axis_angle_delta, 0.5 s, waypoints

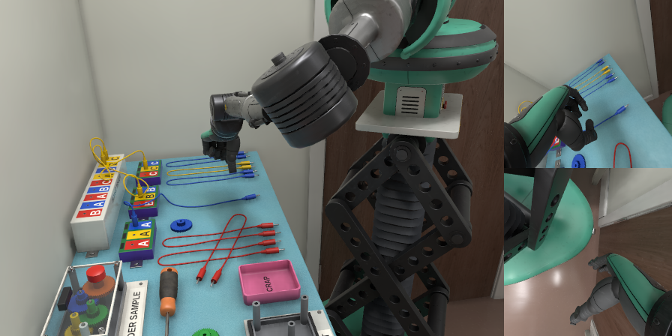R -21 -270 450, -68 -6 -73, 73 -6 -68, 96, tips 15 -12 123, 21 106 124, 4 106 125, -13 107 122, -28 104 102. L 343 177 907, 5 -7 -100, -67 74 -9, 9, tips 17 -30 107, 18 -64 107, 6 -44 74, -10 -40 66, -22 -39 59. Base. Camera -103 953 1319, 40 -81 -42, -90 -43 -3

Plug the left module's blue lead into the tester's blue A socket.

right position: 0.0 0.0 0.0; rotation: -1.00 0.00 -0.06 0.2; thumb: 0.0 0.0 0.0; index: 0.0 0.0 0.0; middle: 0.0 0.0 0.0; ring: 0.0 0.0 0.0
left position: -2.7 -4.6 -7.2; rotation: -0.55 0.82 0.17 24.8; gripper: 1.0; thumb: -0.1 0.0 0.0; index: 0.0 0.0 0.0; middle: 0.0 0.0 0.0; ring: 0.0 0.0 0.0; little: 0.0 0.0 -0.1
base: 0.0 0.0 0.0
